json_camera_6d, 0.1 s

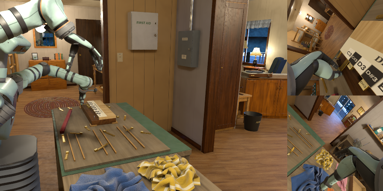R -195 -90 751, -2 97 23, 92 -8 39, 81, tips 13 -10 103, 18 89 104, 3 90 105. L -461 58 1697, -18 97 14, 44 21 -87, 1, tips 13 -30 105, 14 -50 105, 6 -38 53. Base. Camera 506, 1 -97 -23
{"right": {"position": [-0.195, -0.090, 0.751], "rotation": [-0.398, -0.215, 0.892, 0.917, -0.076, 0.391], "gripper": 0.081, "thumb": [0.013, -0.010, 0.103], "index": [0.018, 0.089, 0.104], "middle": [0.003, 0.090, 0.105]}, "left": {"position": [-0.461, 0.058, 1.697], "rotation": [0.880, 0.092, 0.466, 0.441, 0.206, -0.874], "gripper": 0.001, "thumb": [0.013, -0.030, 0.105], "index": [0.014, -0.050, 0.105], "middle": [0.006, -0.038, 0.053]}, "base": [0.000, 0.000, 0.000]}

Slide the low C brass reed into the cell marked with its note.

{"right": {"position": [-0.196, -0.090, 0.750], "rotation": [-0.398, -0.215, 0.892, 0.917, -0.076, 0.391], "gripper": 0.081, "thumb": [0.013, -0.010, 0.103], "index": [0.018, 0.089, 0.104], "middle": [0.003, 0.090, 0.105]}, "left": {"position": [-0.458, 0.058, 1.698], "rotation": [0.882, 0.088, 0.464, 0.439, 0.207, -0.874], "gripper": 0.000, "thumb": [0.015, -0.040, 0.102], "index": [0.015, -0.040, 0.102], "middle": [0.006, -0.038, 0.053]}, "base": [0.000, 0.000, 0.000]}
